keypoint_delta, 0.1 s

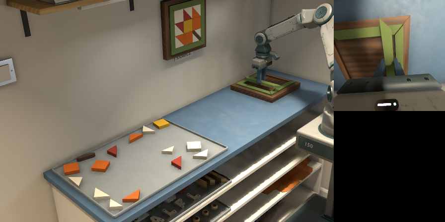R 447 843 2024, 0 100 0, -73 0 -69, 24. Base. Camera 918, -2 44 90, 100 5 0

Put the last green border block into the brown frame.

R500500500496500496503500503 B496500500
